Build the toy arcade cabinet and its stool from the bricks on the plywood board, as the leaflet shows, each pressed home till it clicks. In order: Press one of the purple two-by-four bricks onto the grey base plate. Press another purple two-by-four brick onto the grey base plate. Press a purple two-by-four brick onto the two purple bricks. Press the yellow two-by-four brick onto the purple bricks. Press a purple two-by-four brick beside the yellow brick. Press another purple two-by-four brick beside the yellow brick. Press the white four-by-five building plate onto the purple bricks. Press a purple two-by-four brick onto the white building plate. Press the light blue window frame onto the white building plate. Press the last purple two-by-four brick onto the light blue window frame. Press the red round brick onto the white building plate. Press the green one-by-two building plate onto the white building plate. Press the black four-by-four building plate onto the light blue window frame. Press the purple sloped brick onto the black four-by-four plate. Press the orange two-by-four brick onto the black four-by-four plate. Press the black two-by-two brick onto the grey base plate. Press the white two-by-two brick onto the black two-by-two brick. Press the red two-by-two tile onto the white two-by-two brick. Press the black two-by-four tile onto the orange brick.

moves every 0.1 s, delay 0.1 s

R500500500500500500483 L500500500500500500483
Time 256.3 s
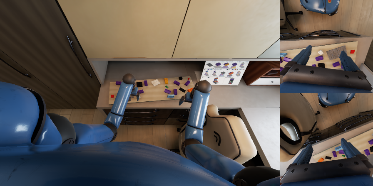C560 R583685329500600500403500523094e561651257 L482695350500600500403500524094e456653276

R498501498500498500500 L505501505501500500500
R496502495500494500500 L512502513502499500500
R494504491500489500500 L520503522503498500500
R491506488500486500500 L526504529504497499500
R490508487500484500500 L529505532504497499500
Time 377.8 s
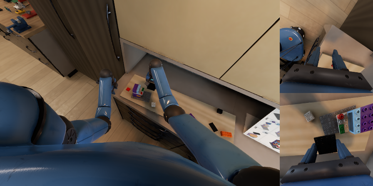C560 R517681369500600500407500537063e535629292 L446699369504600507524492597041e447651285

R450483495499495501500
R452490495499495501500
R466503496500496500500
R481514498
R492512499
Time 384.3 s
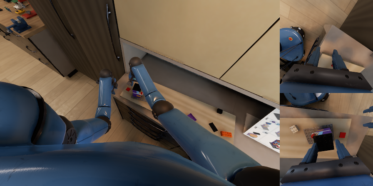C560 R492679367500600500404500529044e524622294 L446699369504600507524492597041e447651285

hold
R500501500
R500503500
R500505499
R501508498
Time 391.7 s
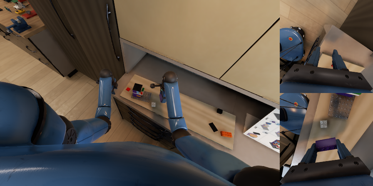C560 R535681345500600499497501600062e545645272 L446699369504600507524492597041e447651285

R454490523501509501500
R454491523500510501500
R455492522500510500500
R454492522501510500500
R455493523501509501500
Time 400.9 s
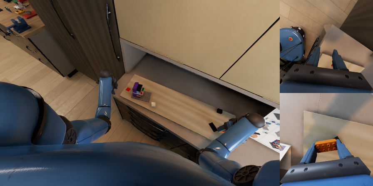C560 R640699290501600500400501508062e575652245 L446699369504600507524492597041e447651285

R456491532500487501500
R457492532500487501500
R457492532500487501500
R457491532500487500500
R456491532500486500500
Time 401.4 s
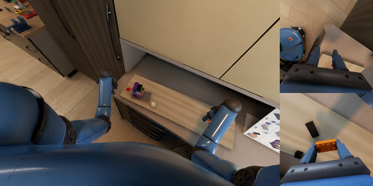C560 R614694310500600499402500481062e566653249 L446699369504600507524492597041e447651285

R456491531501485501500
R455491530501484501500
R454491529500485501500
R454491528500486501500
R454491526500486501500
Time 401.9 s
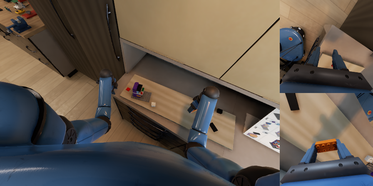C560 R589689327500600500411500454062e562652256 L446699369504600507524492597041e447651285

R452491525500486500500
R452490524501487500500
R452491523501487501500
R451491523500487501500
R451490522500488500500
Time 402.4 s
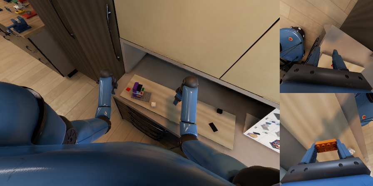C560 R563684340500600500426500433062e555649265 L446699369504600507524492597041e447651285

R451490521500488500500
R450491520500488501500
R450491520500489501500
R450491519501489501500
R450490519501488501500
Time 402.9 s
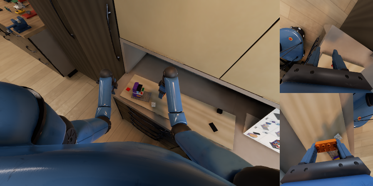C560 R535679352500600500443500418062e545642277 L446699369504600507524492597041e447651285

R450491518500488500500
R450491518500488500500
R451491518500488501500
R454491517500488501500
R464493513501490500500
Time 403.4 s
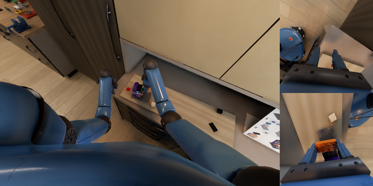C560 R508674362500600499463499407062e532630289 L446699369504600507524492597041e447651285

R475495509501493500500
R488497504
R497498501
hold
hold
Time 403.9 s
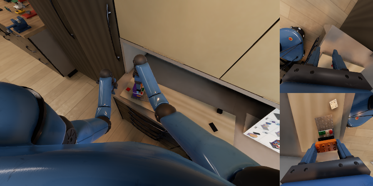C560 R498672365500600500471500404062e528626292 L446699369504600507524492597041e447651285

R500503500
R500506500
R500509500
R500511500
R499510500
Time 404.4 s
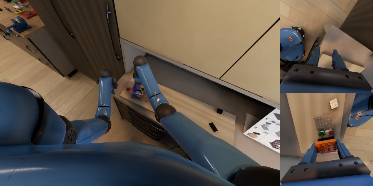C560 R498676365500600500471500404062e528627292 L446699369504600507524492597041e447651285

R499508500
R499505500
R500505499
R500506499
R501510498
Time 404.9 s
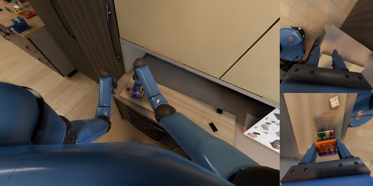C560 R498679365500600500471500404062e528627292 L446699369504600507524492597041e447651285

R502516497498500500500
R503521496
R503520496497500499500
hold
hold
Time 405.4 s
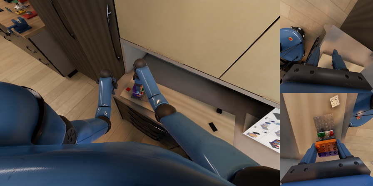C560 R498680367500600500471500404062e528627293 L446699369504600508524492597041e447651286

hold
R502510498499500500500
R500502499499500500511
R500500500
R500499499500499500500
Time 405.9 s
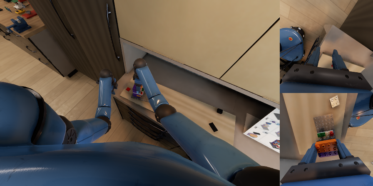C560 R498679365500600500471500404062e528627291 L446699368504600507524492597041e447651285

hold
R500499499500500500500
R500500500
R502499500
R509491498
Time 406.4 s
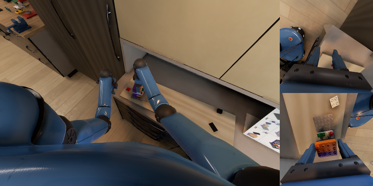C560 R498679365500600500472500404073e529627291 L446699369504600507524492597041e447651285

R519484494500501500472
R533489487
R545501481499501501500
R549510478
R548515477
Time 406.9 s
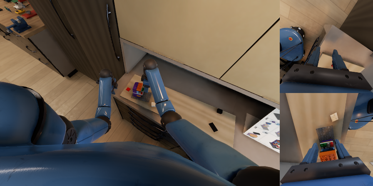C560 R517677358498600499470499405045e539637283 L446699369504600507524492597041e447651285

R546518476500501500500
R545518476
R545518477499501500500
R546518477
R546518476499501501500
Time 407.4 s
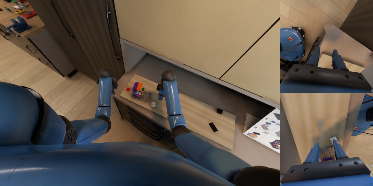C560 R543687345498600499469498405045e550647268 L446699369504600507524492597041e447651285

R546518476
R546518477499501500500
R547517478
R548515480500501500500
R549513483500502500500
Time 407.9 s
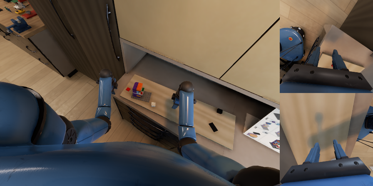C560 R568696332496600498467497406045e558652256 L446699369504600507524492597041e447651285

R551511486
R552510488499501499500
R553508492500502499500
R554505495500503499500
R555503497500503499500
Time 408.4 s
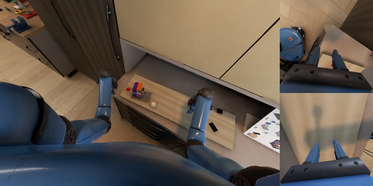C560 R597701326496600498464496407045e566651256 L446699369504600507524492597041e447651285

R555501500501502498500
R555500502501502498500
R554499504500502498500
R554498504500502498500
R555498504501503498500
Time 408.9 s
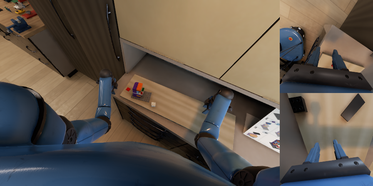C560 R627702327498600499460498408045e580644265 L446699369504600507524492597041e447651285

R555498504
R552498503500502499500
R543499499500502499500
R532501496501502498500
R517501496
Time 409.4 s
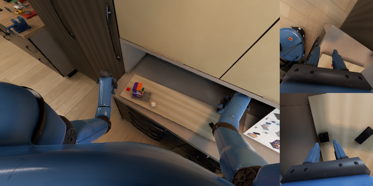C560 R651702327499600499456499410045e594634272 L446699369504600507524492597041e447651285

R505499499
hold
hold
hold
hold
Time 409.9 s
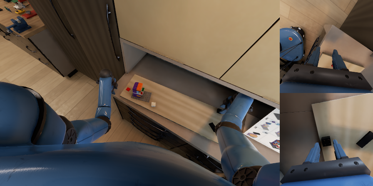C560 R654702327500600500456500410045e597632272 L446699369504600507524492597041e447651285

R500507499
R501514499
R501516499
R500513500
R500507500
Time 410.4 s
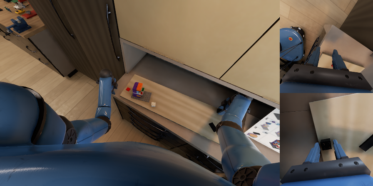C560 R654708327500600500456500410045e598631273 L446699369504600507524492597041e447651285

hold
hold
R500499500500500500474
hold
R500500500
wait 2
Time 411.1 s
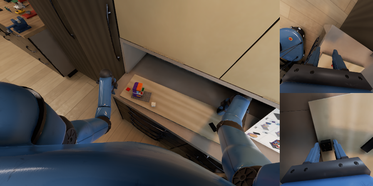C560 R654709327500600500456500410034e598631273 L446699369504600507524492597041e447651285

hold
hold
hold
R490492503
R477486506500499500500
R462490508500498500500
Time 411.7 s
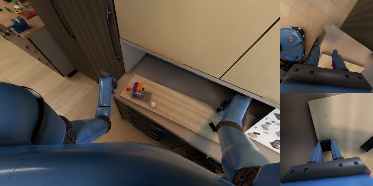C560 R651706328500600500456500410030e594634272 L445699369504600507524492597041e447651285

R451496510
R447499512500498501500
R447499513500498501500
R447500513500498500500
R446500512500498500500
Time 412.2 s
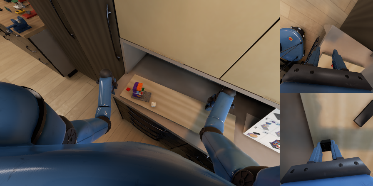C560 R625704334500600500459500409030e578644268 L446699369504600507524492597041e447651285

R446500512500498501500
R447499512500498501500
R447499512
R447500513500498500500
R447500513
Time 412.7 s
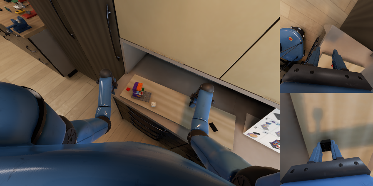C560 R595704341501600500462500407030e566647266 L446699369504600507524492597041e447651285

R447499512500498501500
R447499512500498501500
R447499512500498501500
R447499513500498500500
R447499513500498500500
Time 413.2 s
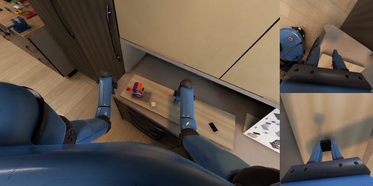C560 R566704348500600500466500406030e556647269 L446699369504600507524492597041e447651285

R447500512500498501500
R447499513500498501500
R447499513
R448499512501498500500
R450499511
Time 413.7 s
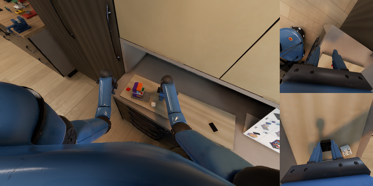C560 R536704355501600499469500405030e546642277 L446699369504600507524492597041e447651285

R454499510500498501500
R465499508
R477499506
R489499503
hold
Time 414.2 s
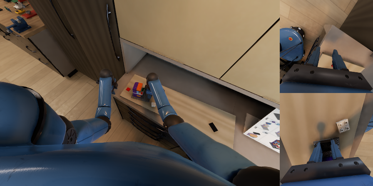C560 R517704360500600500471500404030e538637283 L446699369504600507524492597041e447651285

hold
hold
R501502500
R501504500
R500504500
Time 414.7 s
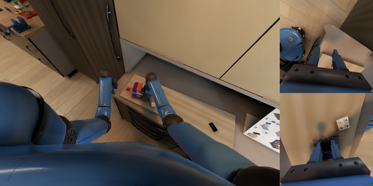C560 R517704360500600500471500404030e538637283 L446699369504600507524492597041e447651285

R500504500
R500504500
R500504500
R500505499
R501507499
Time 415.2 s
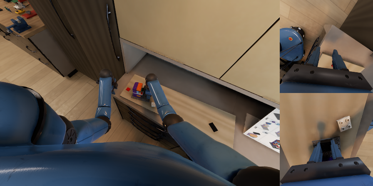C560 R517706360500600500471500404030e538637284 L446699369504600507524492597041e447651285

R501511498499500499500
R502513497498500499500
R502512497
hold
hold
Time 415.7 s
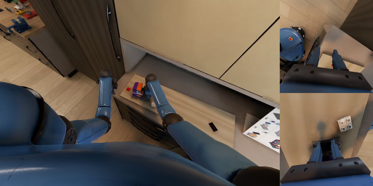C560 R517707361500600500471500404030e538636285 L446699369504600508524492597041e447651286

R501506498499500500500
R500501499500500500511
R500499500
hold
hold
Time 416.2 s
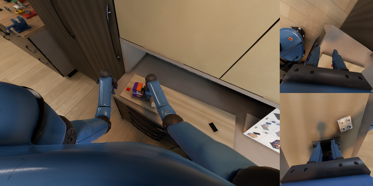C560 R517707360500600500472500404033e538637283 L446699368504600507524492597041e447651285

hold
hold
R500498499500500500504
R501488498
R503477494500498500500
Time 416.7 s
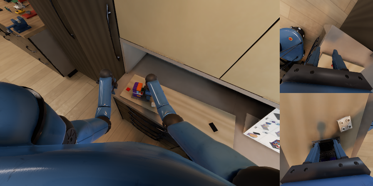C560 R517706360500600500471500404045e538637283 L446699369504600507524492597041e447651285

R508471484500494500500
R512474473500489500500
R515489466500487500500
R516506465499487500500
R513517473499490500500
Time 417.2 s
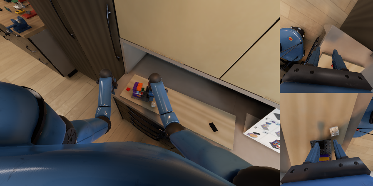C560 R523696347500600501487501401045e543647269 L446699369504600507524492597041e447651285

R508519485500493500500
R503512493
R501504498
hold
hold
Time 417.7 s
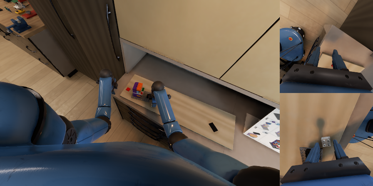C560 R526702341500600500496500400045e545649264 L446699369504600507524492597041e447651285

R500502500499502500500
R500506500500504500500
R500510500500503500500
R500512500500502500500
R500511500
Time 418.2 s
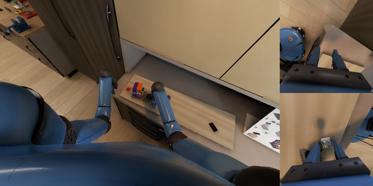C560 R526705341500600500492500400045e545649264 L446699369504600507524492597041e447651285

R500510500
R500506500
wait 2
R500499500500500500474
hold
R500500500
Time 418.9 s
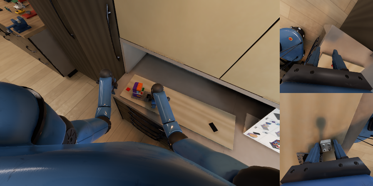C560 R526708342500600500491500400045e545649264 L446699369504600507524492597041e447651285

hold
hold
hold
hold
hold
R500489501
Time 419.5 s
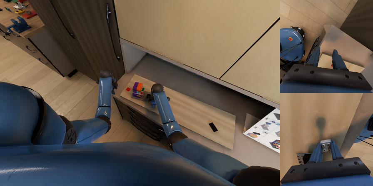C560 R526709342500600500491500400030e545649264 L446699369504600507524492597041e447651285

R498478504
R492476515500504500500
R487480526500509500500
R484486533499511500500
R484491534500510500500
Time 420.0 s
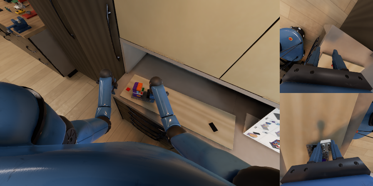C560 R522699350500600500483500402030e542645271 L446699369504600507524492597041e447651285

R488498526501508500500
R493504514500506500500
R497503506
hold
R500500500
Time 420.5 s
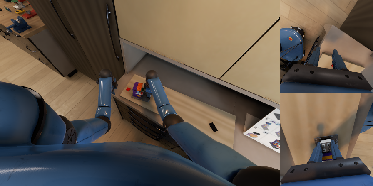C560 R517698360500600499472499404030e538637283 L446699369504600507524492597041e447651285

hold
hold
R500502500
R500504500
R500504500
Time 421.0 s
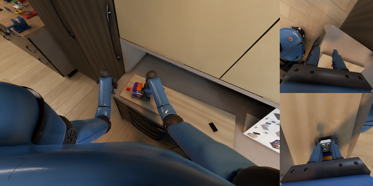C560 R517700360500600499472499404030e538637283 L446699369504600507524492597041e447651285

R500504500
R500504500
R500504500
R500505499
R500507499
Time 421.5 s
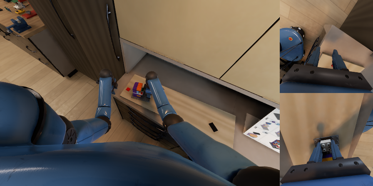C560 R517701360500600500472500404030e538637283 L446699369504600507524492597041e447651285

R501511498
R501513497499500500500
R502512497
hold
hold
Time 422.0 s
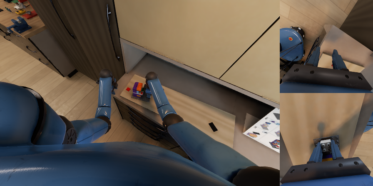C560 R517702361500600500472500404030e539637284 L446699369504600507524492597041e447651286

R501506498 L511502506499503501500
R500501499500500500511 L522503510498507502500
R500499500 L532503514498511502500
L537502515498513502500
L539502515497513502500
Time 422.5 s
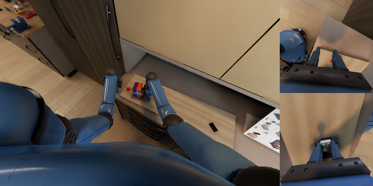C560 R517702360500600500472500404041e538637283 L458700374501600504538496592041e451648292

L537502515497513501500
L531502512498511501500
R500498499500500500536 L522502509499508500500
R503488497500501500500 L512501505
R509480494500503500500 L503499501500501500500
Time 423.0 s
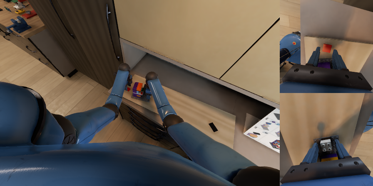C560 R517701359500600500472500404063e538637282 L472702379500600500553500585041e457643300

R522484487500510500500
R535492479500516500500
R542498475499518500500
R543500475499518500500
R544500475500517500500
